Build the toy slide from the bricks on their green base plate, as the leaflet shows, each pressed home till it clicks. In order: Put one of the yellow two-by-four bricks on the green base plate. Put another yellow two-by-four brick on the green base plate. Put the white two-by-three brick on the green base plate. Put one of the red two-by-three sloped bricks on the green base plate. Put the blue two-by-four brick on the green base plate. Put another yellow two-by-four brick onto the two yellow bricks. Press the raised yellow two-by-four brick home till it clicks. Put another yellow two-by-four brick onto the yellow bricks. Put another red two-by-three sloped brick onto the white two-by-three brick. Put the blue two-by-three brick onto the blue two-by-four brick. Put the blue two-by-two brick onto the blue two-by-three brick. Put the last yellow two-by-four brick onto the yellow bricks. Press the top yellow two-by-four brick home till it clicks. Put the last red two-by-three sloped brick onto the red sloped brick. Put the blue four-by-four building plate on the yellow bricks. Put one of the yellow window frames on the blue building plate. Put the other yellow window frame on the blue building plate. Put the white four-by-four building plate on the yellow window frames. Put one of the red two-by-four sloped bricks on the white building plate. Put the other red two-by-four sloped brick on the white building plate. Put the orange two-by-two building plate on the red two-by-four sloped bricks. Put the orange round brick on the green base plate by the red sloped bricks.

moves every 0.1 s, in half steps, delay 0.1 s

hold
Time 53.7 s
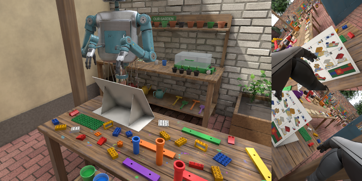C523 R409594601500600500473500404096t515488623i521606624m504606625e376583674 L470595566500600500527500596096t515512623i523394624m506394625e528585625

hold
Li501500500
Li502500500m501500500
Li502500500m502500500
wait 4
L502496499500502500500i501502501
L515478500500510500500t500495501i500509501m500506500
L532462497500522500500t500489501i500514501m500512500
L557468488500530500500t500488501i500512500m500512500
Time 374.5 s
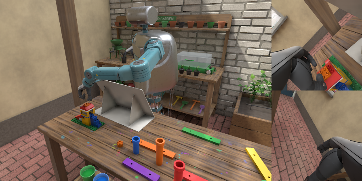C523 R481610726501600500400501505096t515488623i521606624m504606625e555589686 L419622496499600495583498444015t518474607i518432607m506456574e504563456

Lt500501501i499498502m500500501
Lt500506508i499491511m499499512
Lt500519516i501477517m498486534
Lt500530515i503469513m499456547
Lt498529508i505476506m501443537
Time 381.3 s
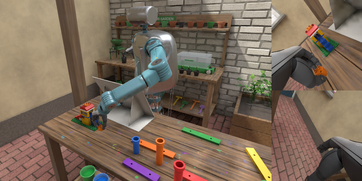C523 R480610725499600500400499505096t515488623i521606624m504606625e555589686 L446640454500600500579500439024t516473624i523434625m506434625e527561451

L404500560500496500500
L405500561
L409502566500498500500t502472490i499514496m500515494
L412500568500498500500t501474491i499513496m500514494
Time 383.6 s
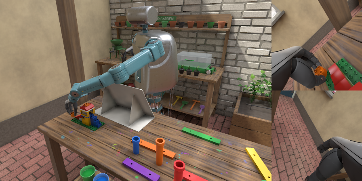C523 R480610725499600500400499505096t515488623i521606624m504606625e555589686 L391649505500600500583500444024t515473624i523434625m507434625e475574479

L501510499
L501518499
L500522500
L500520500
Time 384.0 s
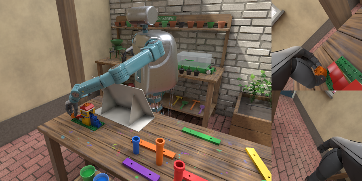C523 R480610725499600500400499505096t515488623i521606624m504606625e555589686 L392651505499600499584500445024t515473624i523434625m507434625e475575479

L501516501
L501512501
L500508503
L499508501
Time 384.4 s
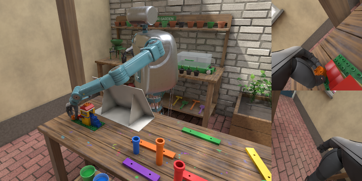C523 R480610725499600500400499505096t515488623i521606624m504606625e555589686 L392655505499600499584500445024t515473624i523434625m507434625e475577481

hold
L499504499
L500502500
L503502503
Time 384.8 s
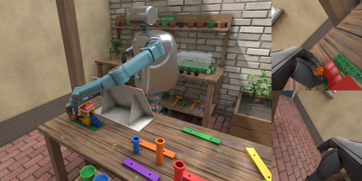C523 R480610725499600500400499505096t515488623i521606624m504606625e555589686 L391656505499600499584500445024t515473624i523434625m507434625e475578482

L503502500
hold
L501508499
L501514499
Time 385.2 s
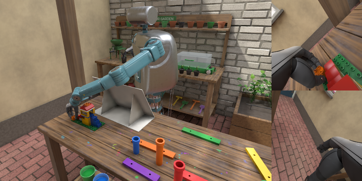C523 R480610726499600500400499505096t515488623i521606624m504606625e555589686 L392656505499600499584500445024t515473624i523434625m507434625e475578482

L501520499t503470488i498514495m499516493
L503526497t504467486i498516494m499517492
L503522497t504463484i498518494m499519492
hold
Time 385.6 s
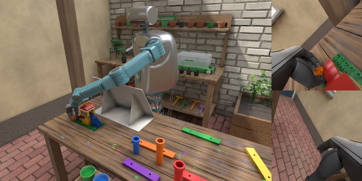C523 R481610726499600500400499505096t515488623i521606624m504606625e555589686 L391657505499600499584501445023t516473624i524435624m507435624e475579483

Li497517494
Lt504462483i497516494
hold
L503522497
L503524497
hold
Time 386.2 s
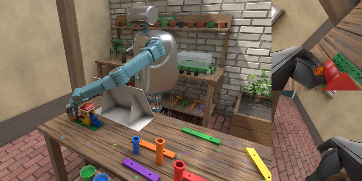C523 R481610726499600500400499505096t515488623i521606624m504606625e555589686 L391657505499600499584501445023t516473624i524435624m507435624e475579483

hold
L503522497
L503516497
L503510497
L503504497
L503502497t501480494i498508498m499510497
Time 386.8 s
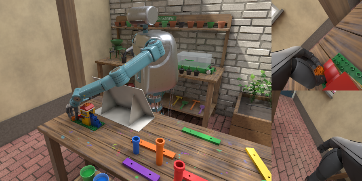C523 R481610726499600500400499505096t515488623i521606624m504606625e555589686 L392657505499600499584500445023t516473624i524435624m507435625e475579483

Lt500501500i500501500m500501500e499492499
Li500499500m500499500
Lt500501500
Lt500501500i500498500m500498500
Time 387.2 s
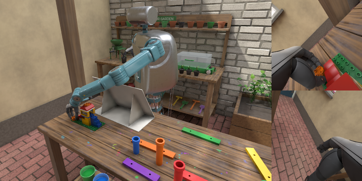C523 R480610726499600500400499505096t515488623i521606624m504606625e555589686 L392657505499600499584500445027t516475624i524433625m507433625e475578482

Lt500502500i500498500m500498500
Lt500507500i500493500m500493500
Lt500505500i499492500m500493499
Li499495500m500496500
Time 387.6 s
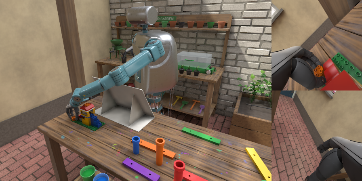C523 R480610725499600500400499505096t515488623i521606624m504606625e555589686 L392658505499600499584500445033t516477624i524430625m507430625e475578482

Lt499500500i500500501
L500484500
L500458500
L501432496500502500500i500501500
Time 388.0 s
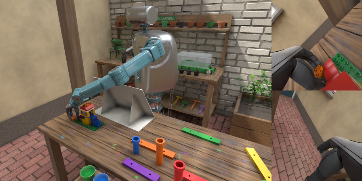C523 R480610725499600500400499505096t515488623i521606624m504606625e555589686 L392656505499600499584500445040t515480624i524425626m507425625e475577481

L503414489500504500500
L509408473500508500500
L517412453500510500500
L533422440501512499500t500506500i500494500m500495500e539458454
